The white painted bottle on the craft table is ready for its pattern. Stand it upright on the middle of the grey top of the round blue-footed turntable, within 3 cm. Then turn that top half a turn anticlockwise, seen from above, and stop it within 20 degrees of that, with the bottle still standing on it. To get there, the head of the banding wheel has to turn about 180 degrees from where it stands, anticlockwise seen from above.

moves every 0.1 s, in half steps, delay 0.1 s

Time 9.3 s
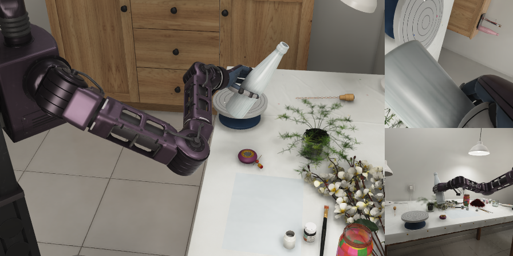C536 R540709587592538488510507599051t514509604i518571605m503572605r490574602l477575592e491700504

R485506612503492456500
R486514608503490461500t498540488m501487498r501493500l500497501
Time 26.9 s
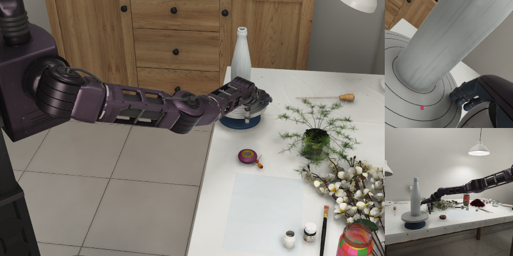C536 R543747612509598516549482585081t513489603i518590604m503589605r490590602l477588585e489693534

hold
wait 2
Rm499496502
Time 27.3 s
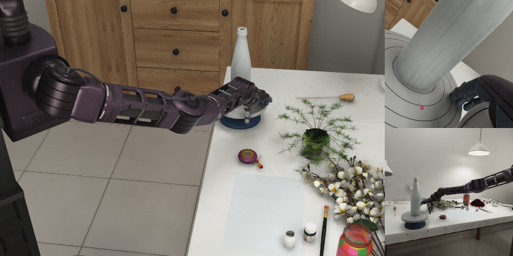C536 R543747612509598516549482585081t513489603i518590604m503589605r490590602l477588585e489693534

hold
hold
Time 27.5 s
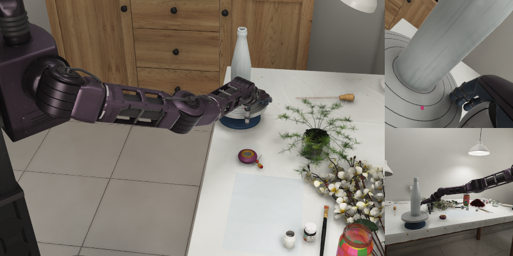C536 R543747612509598516549482585081t513489603i518590604m503590605r490590602l477588585e489693534

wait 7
Rm499495501
hold
hold
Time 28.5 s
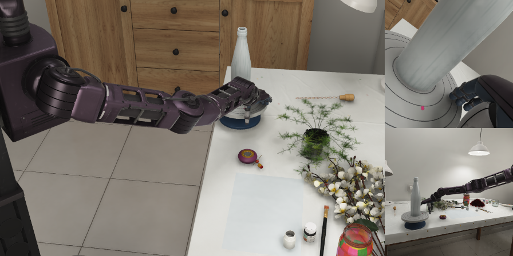C536 R543747612509598516549482585081t513489603i518590604m503590605r490590602l477588585e489693534

R498504499m499495501
hold
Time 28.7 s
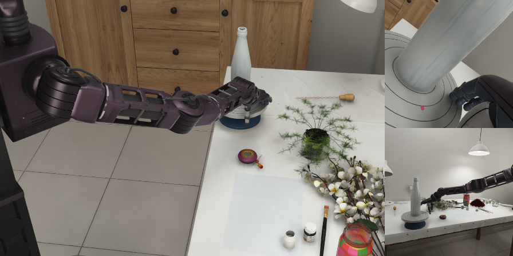C536 R543747612509598516549482585081t513489603i518590604m503590605r490590602l477588585e489693534

R498502499
R496500498
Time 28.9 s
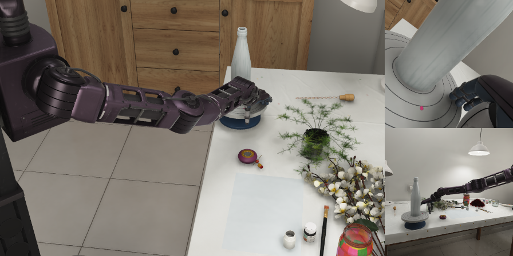C536 R543747612509598516549482585081t513489603i518590604m503589605r490590602l477588585e490693534

R496498498
R498496499
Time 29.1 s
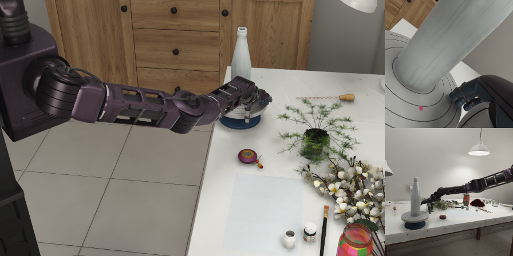C536 R543747612508598516549482586081t513489603i518590604m503587606r490590602l477588585e490693534

R498484499498500499500m500498501
R497466496m500500501
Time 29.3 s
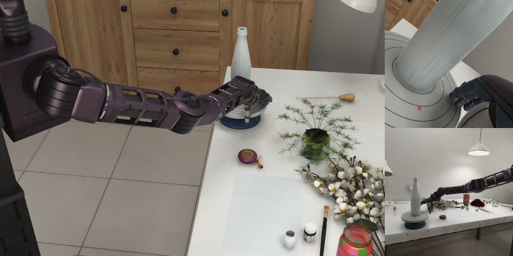C536 R543746612508598515549483586081t513489603i518590604m503586606r490590602l477588585e490692533

R495444484m501503499
R493430467m501504499
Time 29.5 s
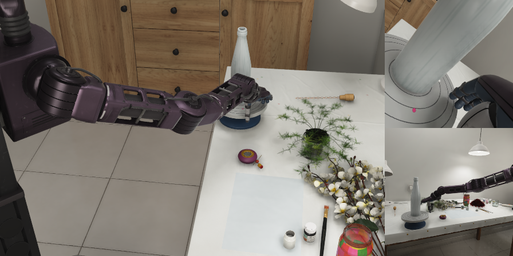C536 R543743612509598515549483586081t513489603i518590604m503586607r490590602l477588585e491692532

R491428445
R488434428e526476405
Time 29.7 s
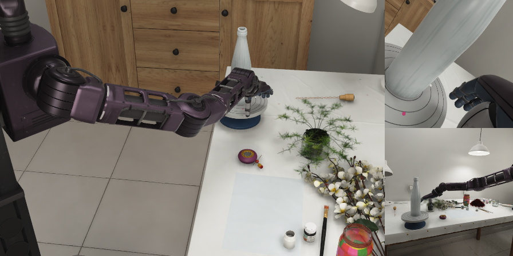C536 R543736609509598515549483586081t513489603i518590604m503588606r490590602l477588585e494690525

R488444421
R490454422
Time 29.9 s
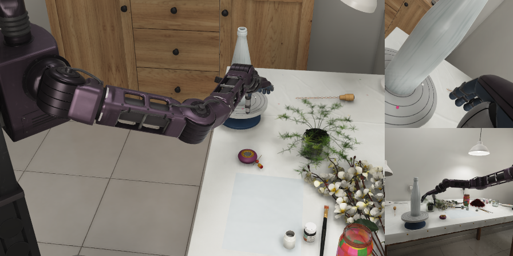C536 R542729601509598515549482586081t513489603i518590604m504589606r490590602l477588585e497687515

R491466436
R492480455
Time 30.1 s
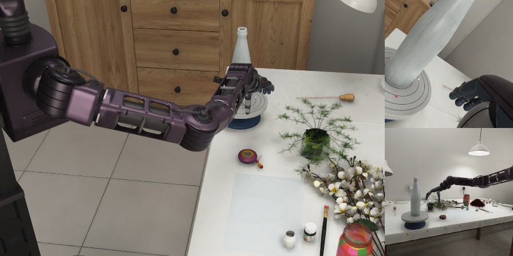C536 R541723591509598515549482586081t513489603i518590604m504589606r490590602l477588585e498685502

R494488474
hold
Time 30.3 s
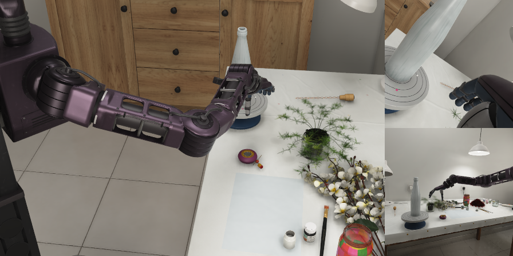C536 R541722587509598515549483586081t513489603i518590604m504589606r490590602l477588585e498684500

hold
R497500501
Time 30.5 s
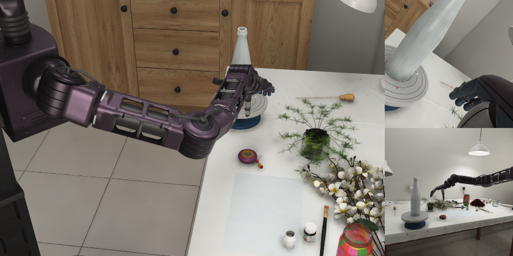C536 R540721586509598515549483586081t513489603i518590604m504589606r490590602l477588585e498684499

hold
hold
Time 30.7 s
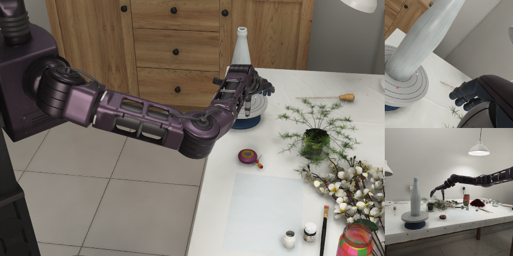C536 R540721586509599515549483586081t513489603i518590604m504589606r490590602l477588585e498684499

hold
hold
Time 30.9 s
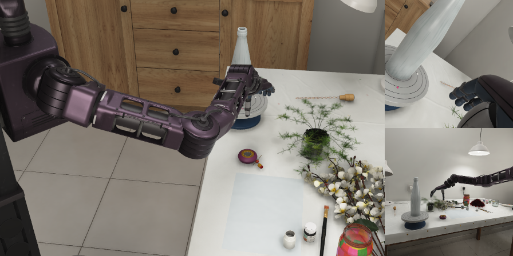C536 R540721586509599515549483586081t513489603i518590604m504589606r490590602l477588585e498684499

hold
hold
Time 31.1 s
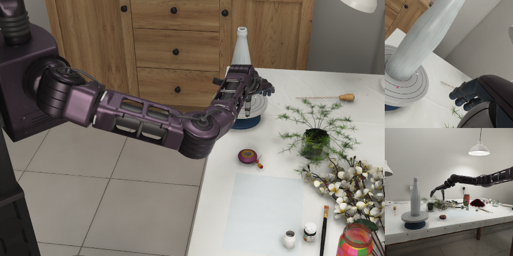C536 R540721586509599515549483586081t513489603i518590604m504589606r490590602l477588585e498684499

hold
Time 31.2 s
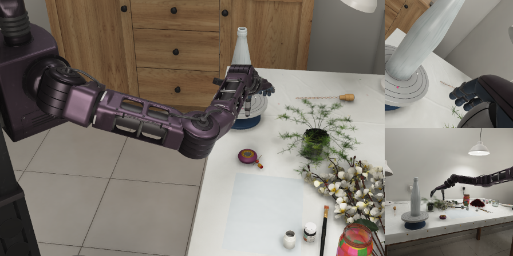C536 R540721586509599515549483586081t513489603i518590604m504589606r490590602l477588585e498684499

hold
hold
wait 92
done
